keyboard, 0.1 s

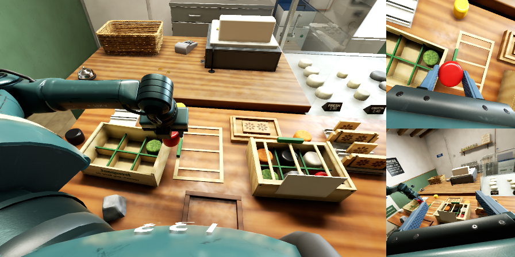R 472 190 51, -36 7 93, 93 5 36, 110. L -66 398 368, 2 92 39, 100 0 -3, 52. Base. Head 30 46. Camera 1399, 0 72 70, 100 0 0

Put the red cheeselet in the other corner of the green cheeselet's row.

L> a22 w7 q4 x3
